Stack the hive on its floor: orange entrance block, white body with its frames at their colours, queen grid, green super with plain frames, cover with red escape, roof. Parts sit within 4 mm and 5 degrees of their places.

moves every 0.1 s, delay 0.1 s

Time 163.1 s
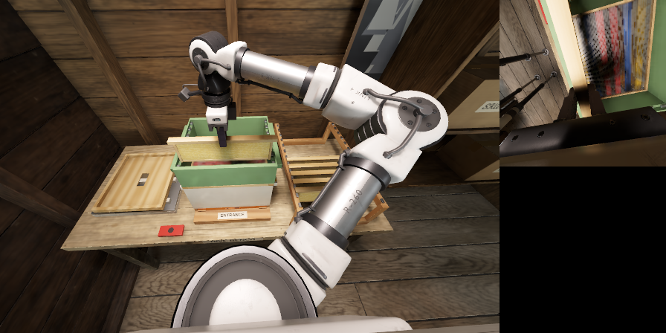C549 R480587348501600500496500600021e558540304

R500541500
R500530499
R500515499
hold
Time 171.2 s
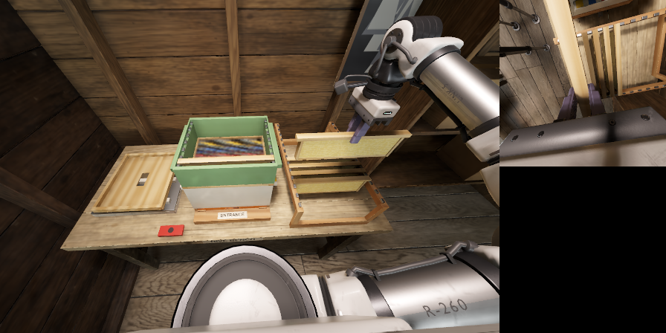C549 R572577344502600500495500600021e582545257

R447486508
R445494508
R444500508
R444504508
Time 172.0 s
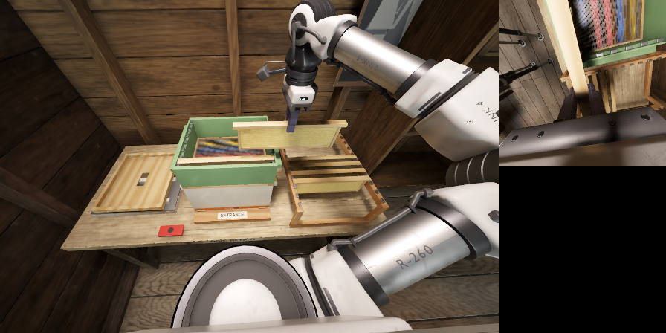C549 R526574351501600500496500600021e574536275

R445506508e483503537
R445506509
R444506508e476501538
R444506508e474508541
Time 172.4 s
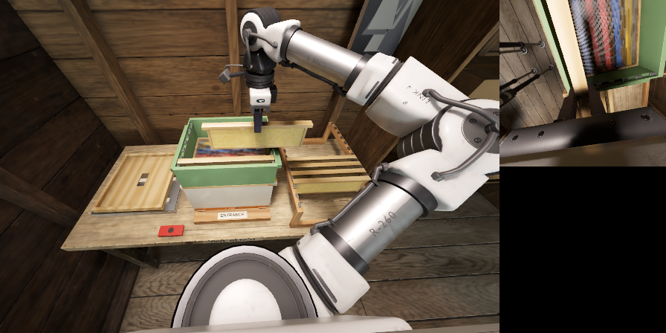C549 R503577355501600500496500600021e567536290

R447506508e472506537
R456505507e474500528
R467503505
R483501502
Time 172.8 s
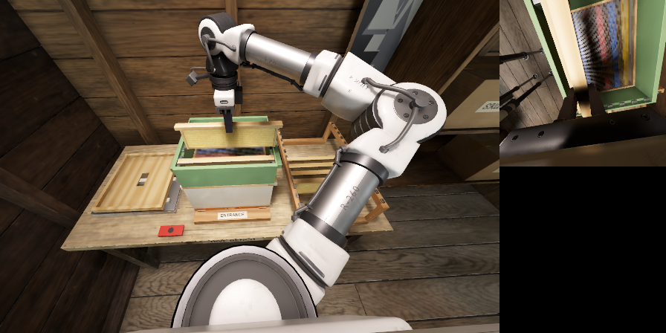C549 R483580358501600500496500600021e556538305

R495500501
hold
hold
R500511500
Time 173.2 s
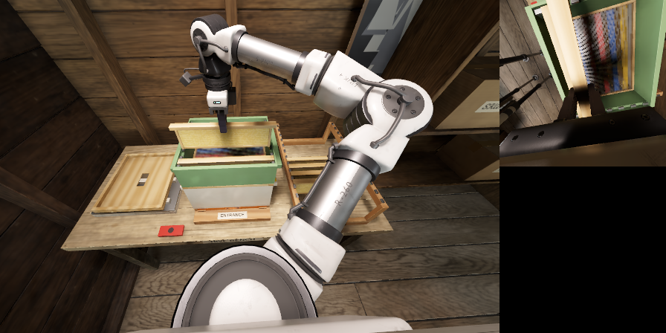C549 R480580358501600500496500600021e553538307

R500525500
R500539500
R500544499
R499539499
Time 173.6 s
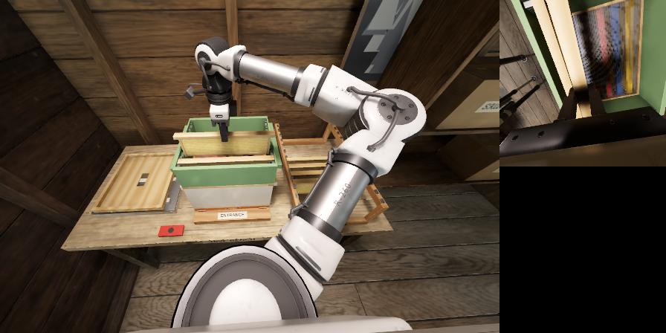C549 R480592358501600500496500600021e555541308

R500529500
R500515500
hold
hold
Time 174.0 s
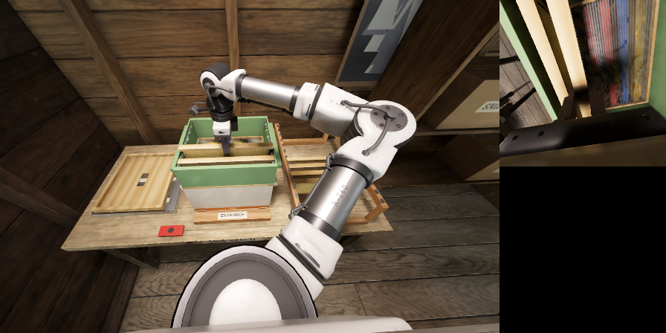C549 R480602358501600500496500600021e556547310

R500500500
R500502500500499499500
R500507500
R500511500
R500513500
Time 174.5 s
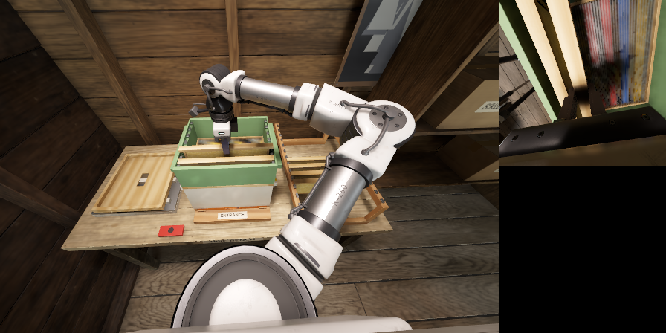C549 R480603358502600500495500600021e556547310

R500513500
hold
hold
R500500500
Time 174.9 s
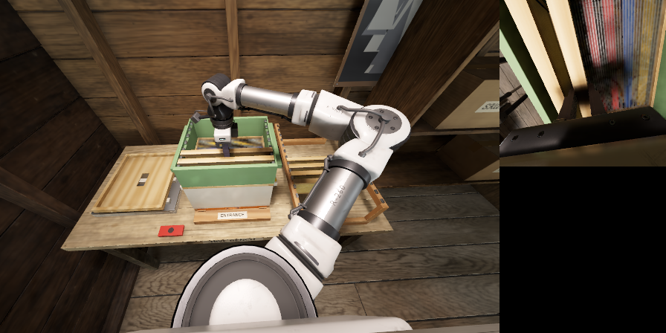C549 R480608358502600500495500600021e556550311

hold
hold
hold
R500500500500500500511
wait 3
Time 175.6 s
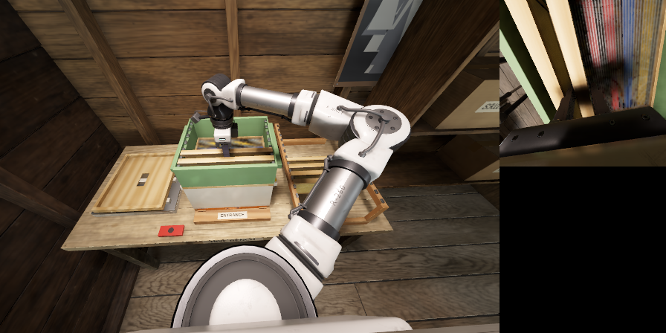C549 R480608358502600500495500600032e556550311

R500493500
R500480500
R503468499
R508462499
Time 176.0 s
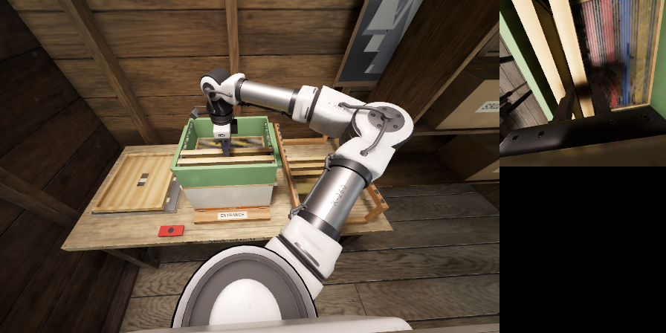C549 R480603358502600500495500600032e556548310

R518466498
R531477498
R542491497
R550501496
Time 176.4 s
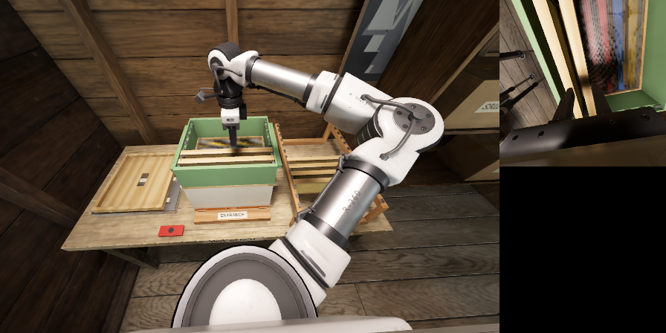C549 R489591357502600501495500600032e560543305

R554506495
R556508495
R556509496
R555509496
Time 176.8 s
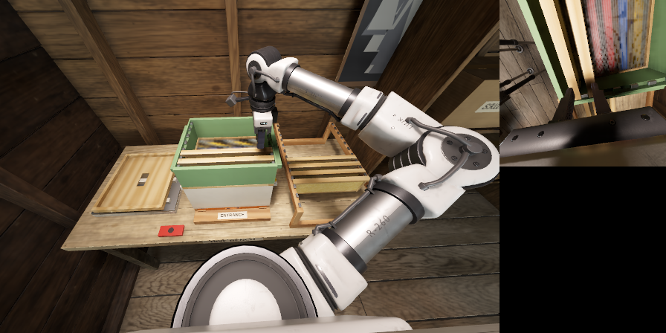C549 R511593355501600500495500600032e571547291

R555508496
R555509495
R554513495
R552519495
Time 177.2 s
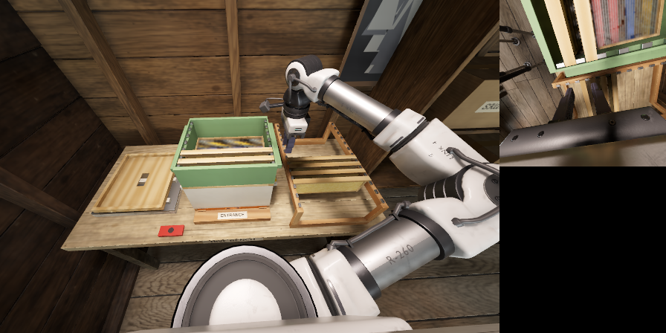C549 R534597353501600500495500600032e580553278

R547526497
R541535497
R532543498
R523549498
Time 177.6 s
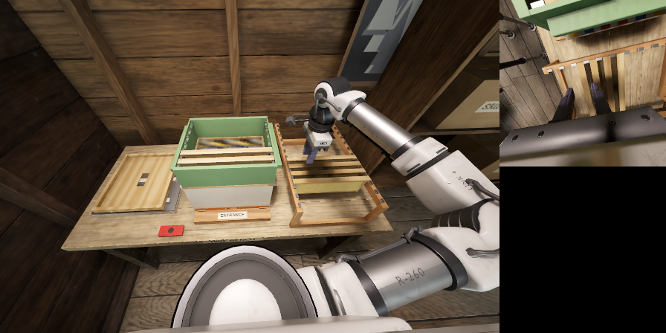C549 R553610351501600500495501600032e585560268

R514546499
R507538499
R502524500
R500511500
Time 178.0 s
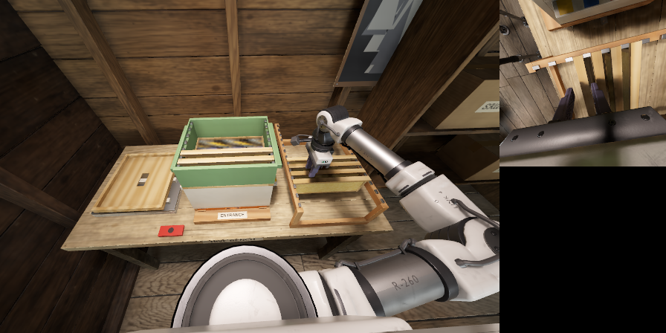C549 R559627350502600499494501600032e587570265

hold
hold
hold
R511501501
R524503501
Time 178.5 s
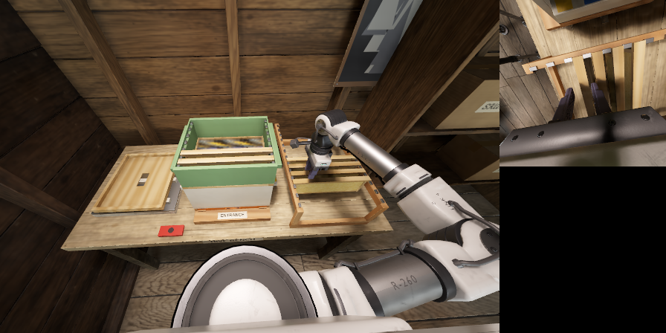C549 R559628350502600500495500600032e587571265

R538506502
R545507502
R546510502
R541514502
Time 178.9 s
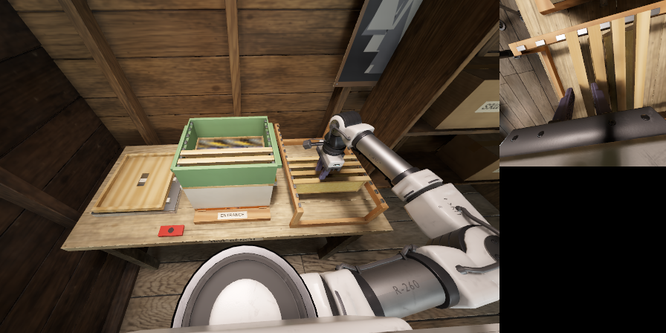C549 R572630351502600499494501600032e587572262

R530521502
R518526501500500500500
R508526501
R503522500
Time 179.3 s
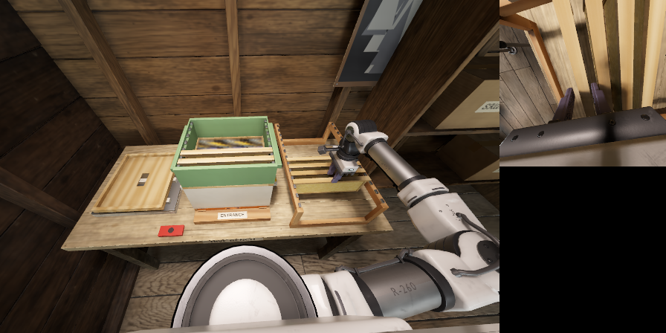C549 R586638352501600499494501600032e587576261

R500513500
R500505500
hold
R500500500500500500468
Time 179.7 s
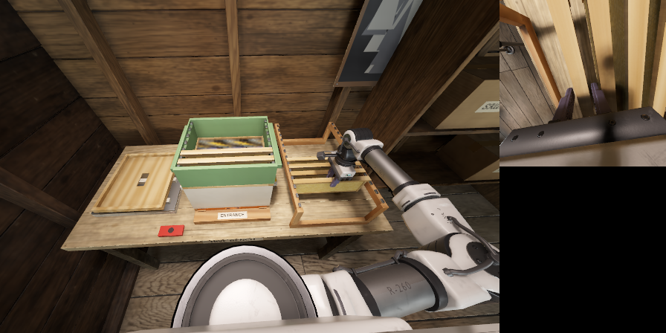C549 R586644352502600499494501600032e587579262

hold
hold
hold
hold
hold
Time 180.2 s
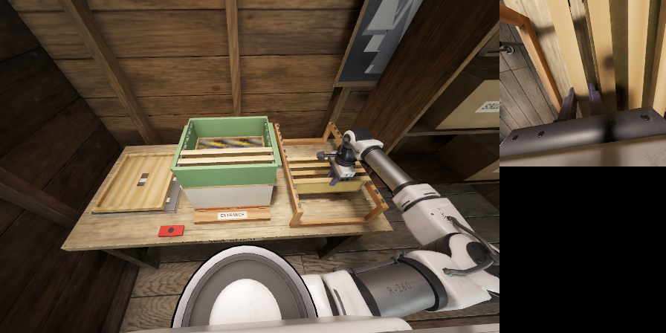C549 R586644352502600500494501600021e587579262

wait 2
R500486500
R500471500
R500455500
R500447499
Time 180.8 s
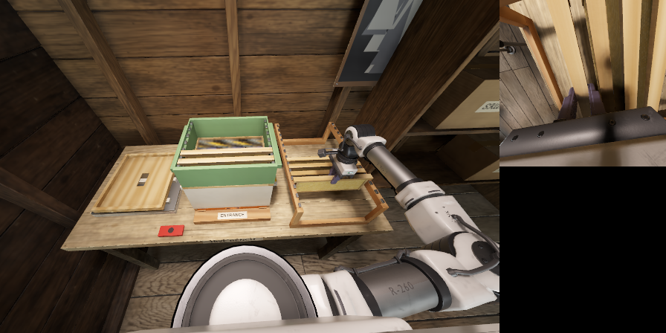C549 R586639352502600500494501600021e587576261

R500443500
R500443500
R499443501
R497443501
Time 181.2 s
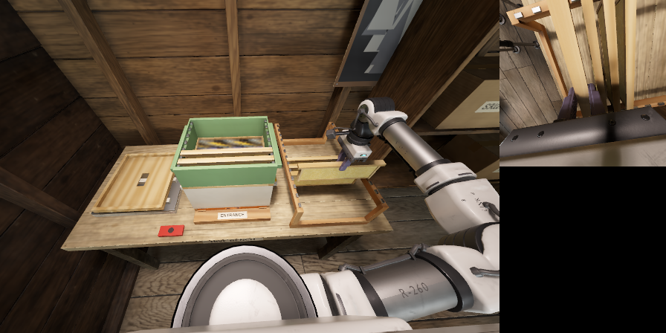C549 R586616352502600500495500600021e587565261

R493444501
R488445501
R481447503
R473452504
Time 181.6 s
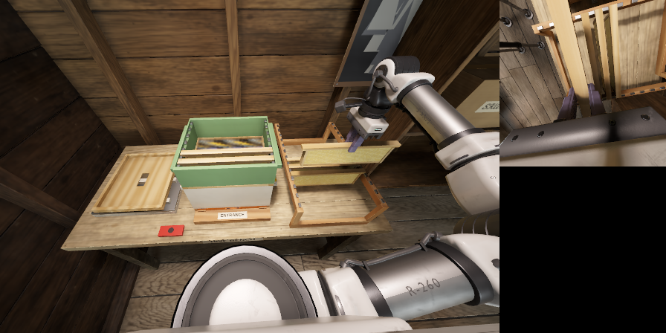C549 R583593352502600500495500600021e584553264

R463460505
R456468506
R450477508
R447486508
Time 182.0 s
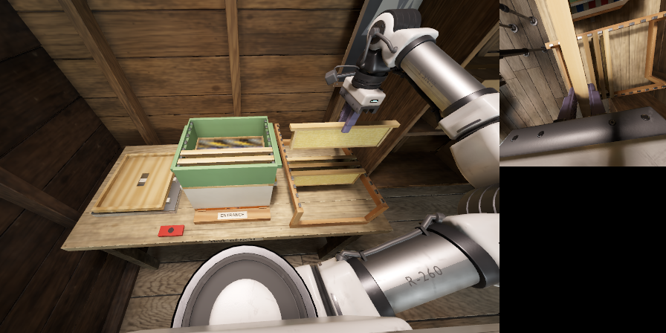C549 R569576355502600500495500600021e580543269

R444494508
R444500508
R444503509
R444505509
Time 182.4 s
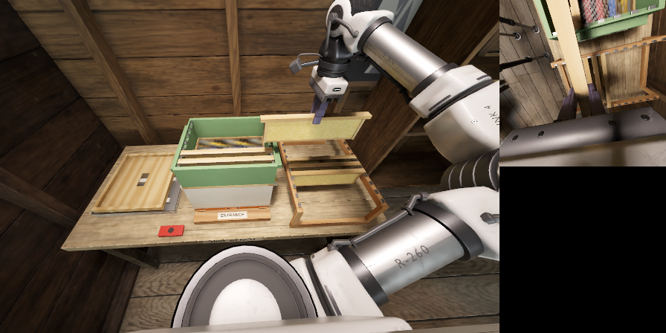C549 R546572358502600500495500600021e575539276

R444506508500501501500
R444506508
R444506508
R444506508
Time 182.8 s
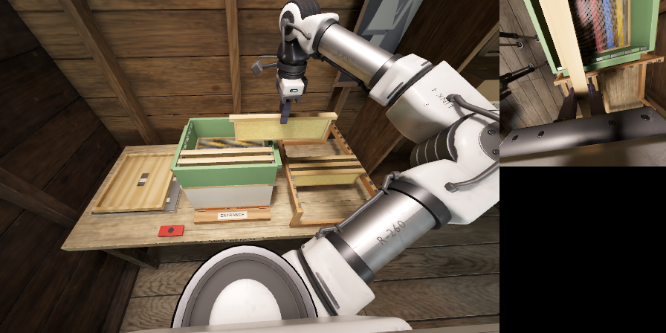C549 R523575362501600500496500600021e569537287

R444506508
R445505509e476509536
R445506509e474512537
R447506508
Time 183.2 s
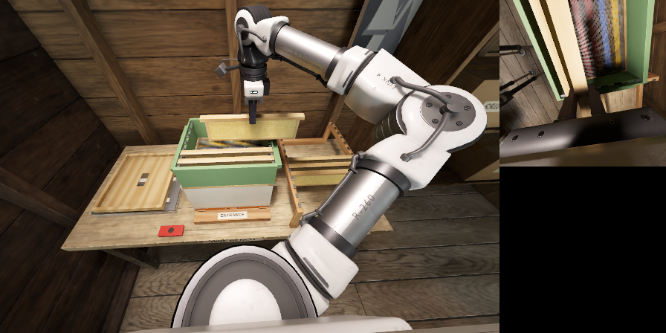C549 R500577366501600500496500600021e560537300

R456504506
R467503504
R482502502
hold
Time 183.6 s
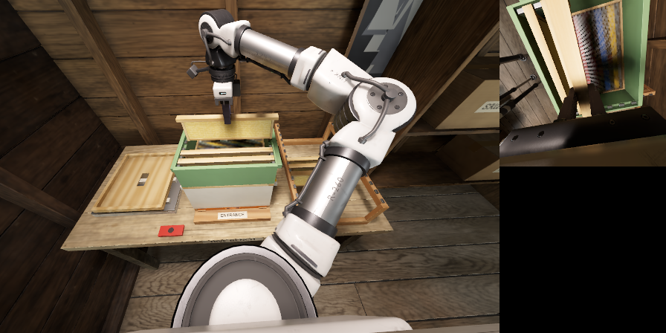C549 R481579368501600500496500600021e549538311

hold
R501499500
R500501500
R500511500
